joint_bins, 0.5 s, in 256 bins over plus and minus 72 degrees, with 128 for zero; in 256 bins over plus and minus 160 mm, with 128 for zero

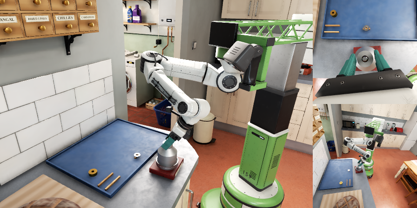R joints 41 101 -105 137 -112 99 145, 659 -2 142, 36 -41 -84, -75 -66 0, 54. Torso joints 503. Base. Camera 1120 692 689, -46 -79 -40, -87 50 1

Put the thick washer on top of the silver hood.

131 132 133 129 133 128 125 129 128 128 128 128
